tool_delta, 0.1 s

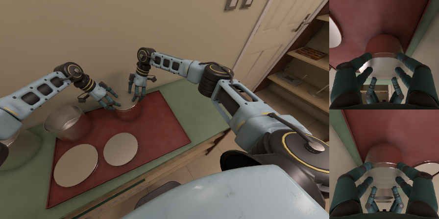R -163 447 453, -40 89 -21, 45 -1 -89, 52, tips 19 -33 131, 19 35 131, -19 35 131, -19 -34 131. L -262 446 403, 38 91 18, -44 0 90, 53, tips 19 34 131, 19 -34 132, -19 -35 132, -19 34 132. Base. Camera 564, 0 78 62, 100 0 0

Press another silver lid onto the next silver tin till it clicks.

R476501488500498500485t498503499i500493500m500499500r500500500 L489499483500498500485t499497500i500508498m500501499r500500499 B500500500
